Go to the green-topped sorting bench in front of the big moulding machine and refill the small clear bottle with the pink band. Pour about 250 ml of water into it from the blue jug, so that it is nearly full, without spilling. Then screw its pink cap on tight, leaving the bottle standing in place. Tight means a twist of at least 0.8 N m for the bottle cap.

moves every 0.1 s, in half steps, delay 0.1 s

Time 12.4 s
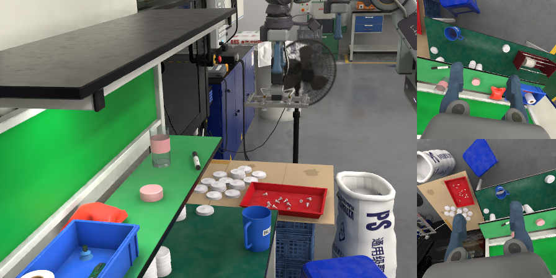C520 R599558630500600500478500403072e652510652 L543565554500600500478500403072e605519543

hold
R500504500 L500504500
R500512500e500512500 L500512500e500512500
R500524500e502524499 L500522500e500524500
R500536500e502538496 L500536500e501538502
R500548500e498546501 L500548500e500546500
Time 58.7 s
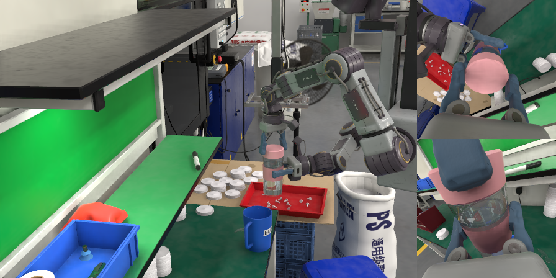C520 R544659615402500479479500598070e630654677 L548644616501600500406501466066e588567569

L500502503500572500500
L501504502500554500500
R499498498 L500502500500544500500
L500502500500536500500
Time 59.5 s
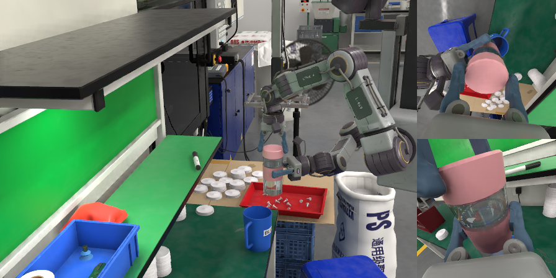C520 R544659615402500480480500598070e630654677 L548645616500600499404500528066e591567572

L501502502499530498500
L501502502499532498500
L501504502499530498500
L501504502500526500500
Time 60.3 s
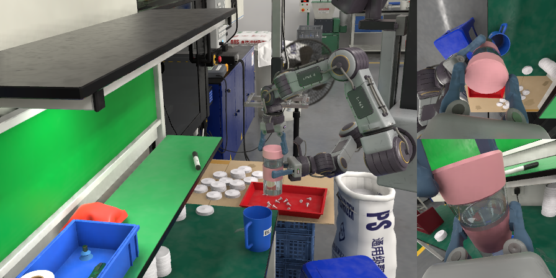C520 R544659615402500481481500598070e630655676 L548645616500600499412500547066e592567573

hold
hold
L500500500500498500510
hold
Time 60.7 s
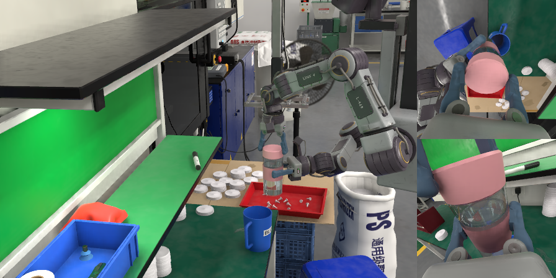C520 R544659615402500481481500598070e630654677 L548645616500600499412500547066e592567573

hold
hold
L500498500
L498482501
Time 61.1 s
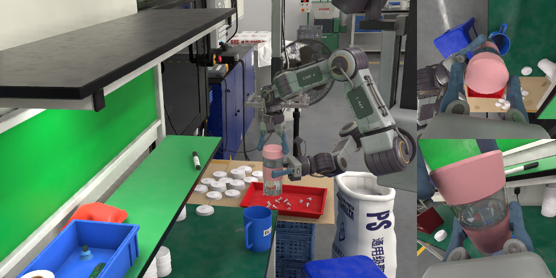C520 R544659615402500482482500598070e630655676 L548645616500600499411500546072e592567573

L498462497
L491446479
L479442455
L465458421
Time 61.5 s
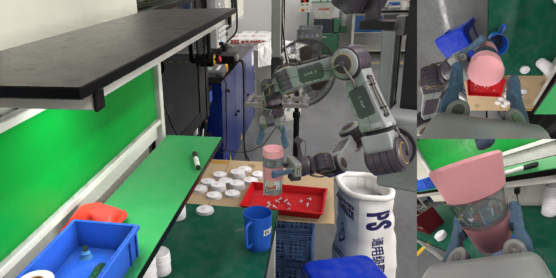C520 R544659615402500482482500598070e630655676 L547638614500600499411500546072e593566571

L452478392
L444494373
R498498501 L441500365
R500496510500502500500 L440504361
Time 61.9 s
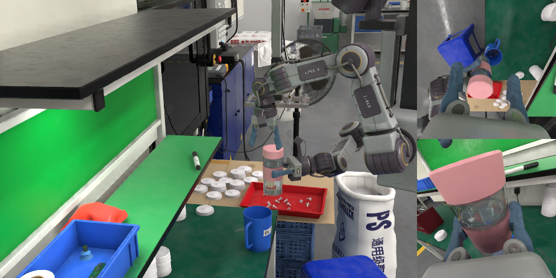C520 R544659615402500482482500598070e630655676 L539634595500600500411500546072e594563564

R502490524500506500500 L440504361
R507484543500508500500 L446504372
R507478561500512500500 L450504386
R511472578500516500500 L462504410
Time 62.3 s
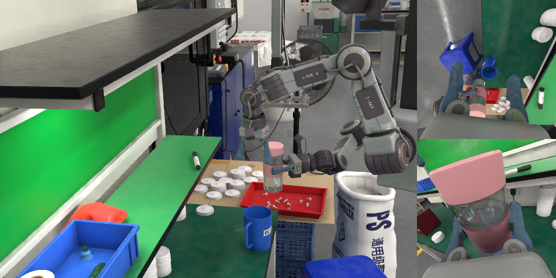C520 R544658619401500484484500599070e631654678 L529634574500600500411500546072e591562558

R512466592500518500500 L470502434
R514460607500522500500 L483502460
R515458618500524500500
R516458623501524502500 L496500495
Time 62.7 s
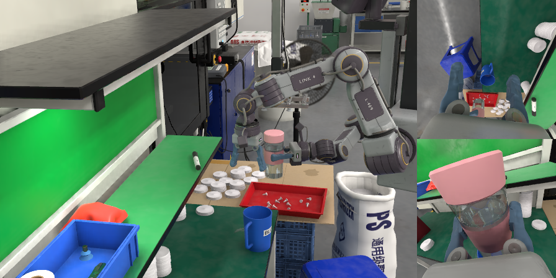C520 R547652637400500496496500600070e637650687 L524635560500600500411500546072e587563555

R517456624500524503500
R517456624498526501500e559470542
R519456623500526500500
R518456622500526500500
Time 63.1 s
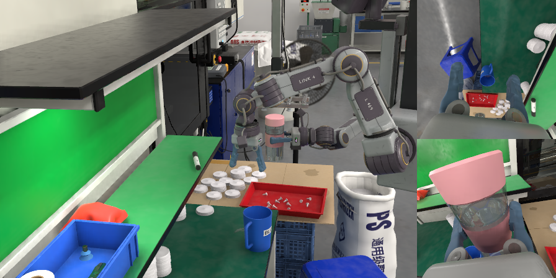C520 R550645659401500511511500599070e647644695 L524635560500600499411500546072e587563555

R518454622500524500500
R519456623500524500500
R519456623500524500500
R521456622500526500500
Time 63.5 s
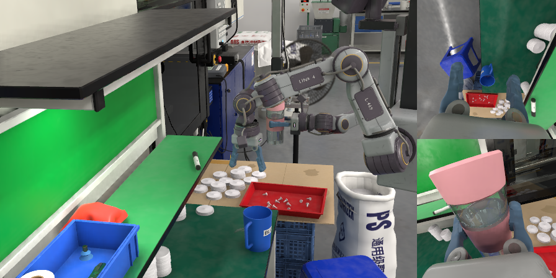C520 R554637680403500526526500597069e657637701 L523635560500600499411500546072e587563555

R521456622500526500500
R521456622500526500500
R521456622500524500500e531482506
R521456622500524500500
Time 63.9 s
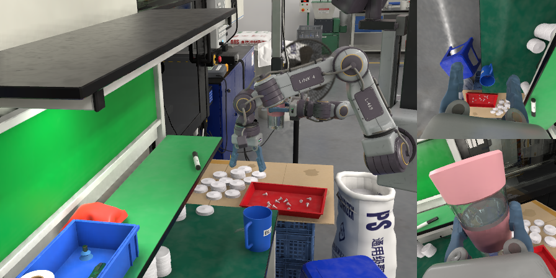C520 R557629702409500541541500591069e665631704 L524635560500600499411500546072e587563555

R519456620500524500500
R520458615500524500500
R518460606500522500500
R517468592500520500500
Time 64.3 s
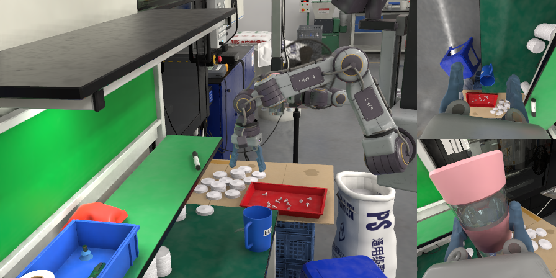C520 R561622723415500553553500585069e669628704 L524635560500600499411500546072e587563555

R514472576500516500500
R511478558500512500500
R507484543500510500500
R504490525
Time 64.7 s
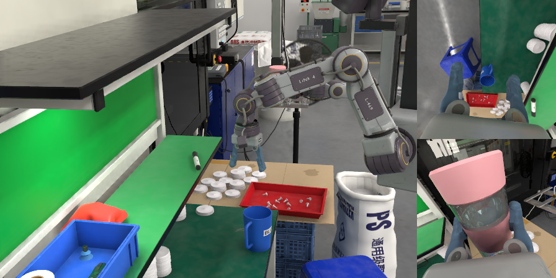C520 R563618735420500560560500580069e669626705 L524635560500600499411500546072e587563555

hold
hold
hold
hold
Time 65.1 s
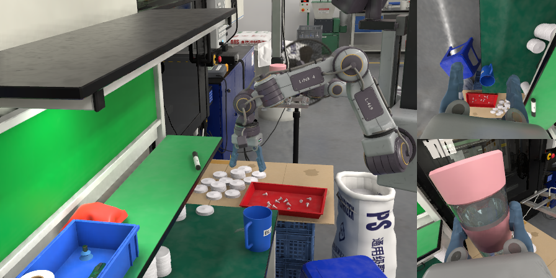C520 R564617738422500563563500578069e669625705 L524635560500600499411500546072e587563555

B500500502
B500502510
B500504523
B500506536
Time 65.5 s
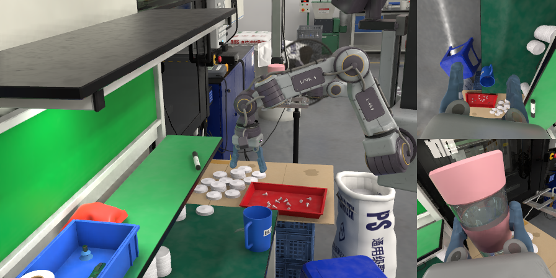C520 R560617736421500561561500579069e667625704 L524635557500600499410500544072e588563554

B500508547
B500510556
B500512565
B499513571
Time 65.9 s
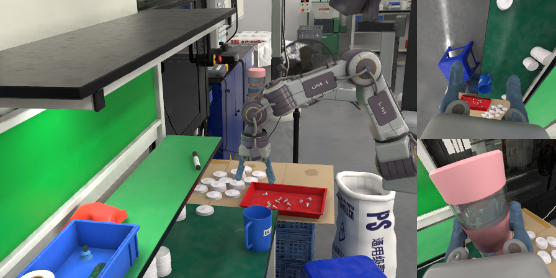C520 R537617718413500548548500587069e650625703 L528635535500600499405500530072e591563543

B499513575
B499513577
R500498500 B499513577
B499513574
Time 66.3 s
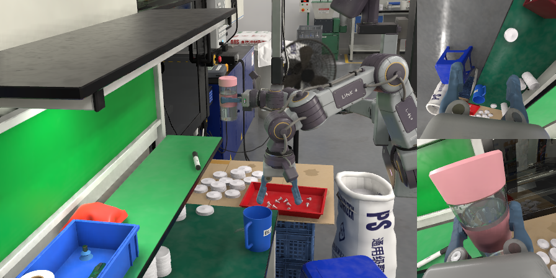C520 R508617683404500527527500596069e621625694 L540635503500600499400500508072e600563525

B500512569
B500511562
B500509554
B500507544
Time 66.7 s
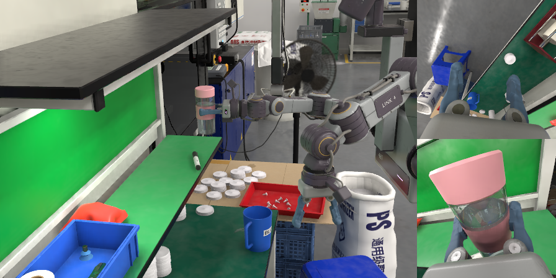C520 R490617652400500510510500600069e597625681 L555634481500600499401500490072e611563511

B500505532
R500498503 B500504519
hold
hold
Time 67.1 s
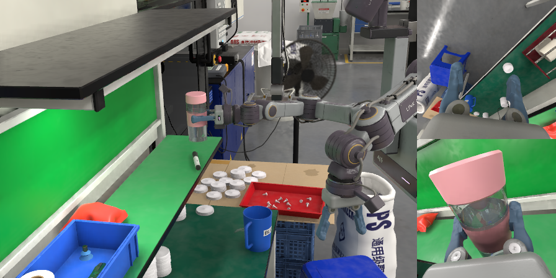C520 R483617633400500499499500600069e586625673 L565635469500600499402500480072e618563505

hold
hold
hold
R487504500
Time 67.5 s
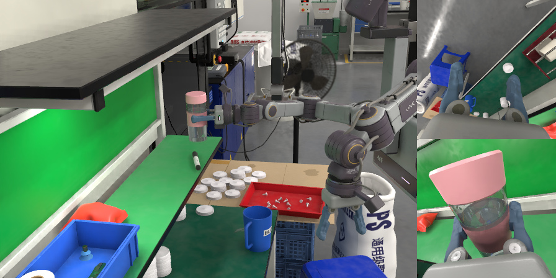C520 R483617633400500499499500600069e586625673 L565635469500600499402500480072e618563505

R474510500
R456518499500498500500
R442524498
R425532499500498500500
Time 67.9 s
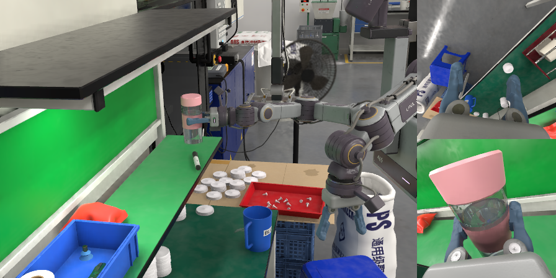C520 R478619633400500499499500600069e584626670 L565635469500600499402500480072e618563505

R413538497502498499500
R409544498499498498500
R413546497499498498500
R426546497
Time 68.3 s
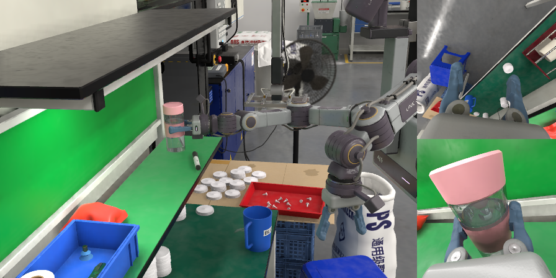C520 R463626632400501497497500600069e576627659 L565635469500600499402500480072e618563505

R442544498502498499500
R458544498
R469540499
R483534498
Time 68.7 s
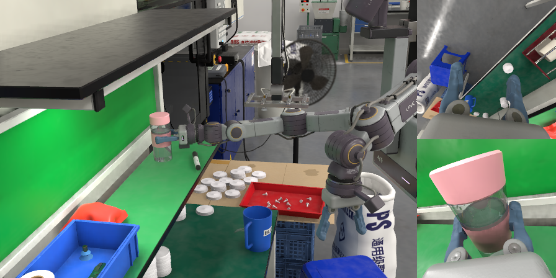C520 R452634632400501496496500600069e569630643 L565635469500600499402500480072e618563505

R493530498500502500510
R500520500
hold
R511504501e512524557
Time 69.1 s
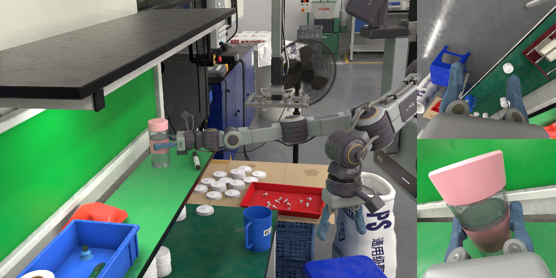C520 R451639632400501496496500600072e567631631 L565635469500600499402500480072e618563505

R530502502
R558490505
R580486508
R598484504
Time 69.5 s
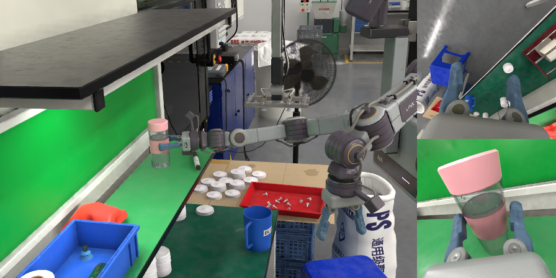C520 R455639632400501497497500600072e571636645 L565635469500600499402500480072e618563505

R607480502
R604474502
R595472504
R577476503
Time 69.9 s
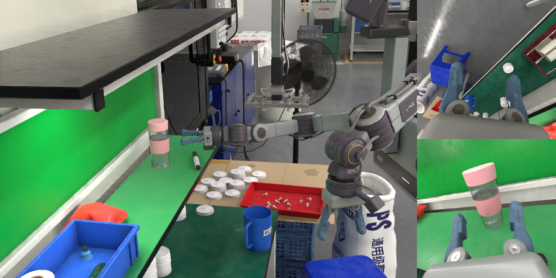C520 R476634633400501497497500600072e582639665 L565635469500600500402500480072e618563505

R558482502
R534490501
R516496500
hold
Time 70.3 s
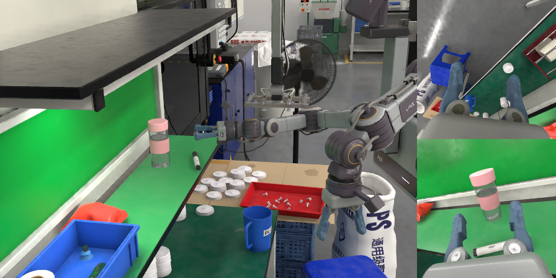C520 R485631633400501497497500600072e589636673 L565635469500600499402500480072e618563505

hold
hold
hold
hold
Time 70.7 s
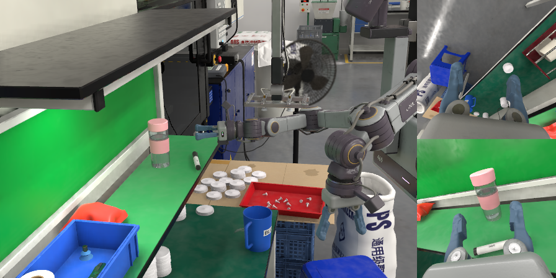C520 R486631633400501496496500600072e590636674 L565635469500600499402500480072e618563505

hold
R501500502
hold
hold
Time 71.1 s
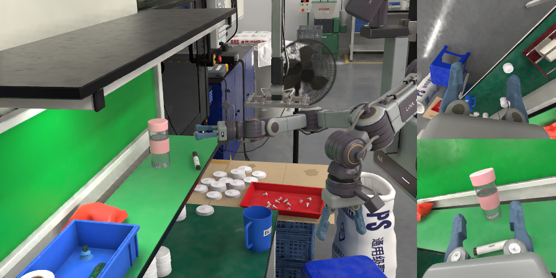C520 R486631633400501496496500600072e590636674 L565635469500600499402500480072e618563505

hold
hold
hold
hold
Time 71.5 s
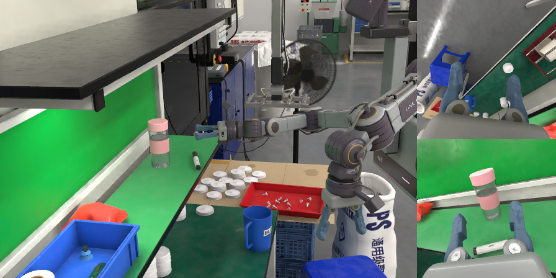C520 R486631633400501496496500600072e590636674 L565635469500600499402500480072e618563505

hold
hold
hold
hold
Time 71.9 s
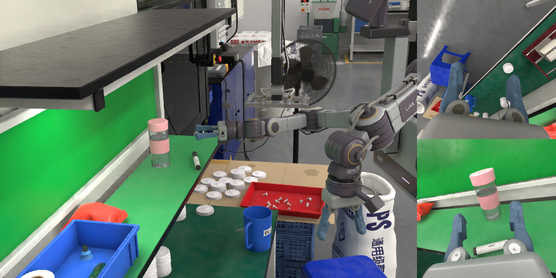C520 R486631633400501496496500600072e590636674 L565635469500600499402500480072e618563505

hold
hold
hold
hold
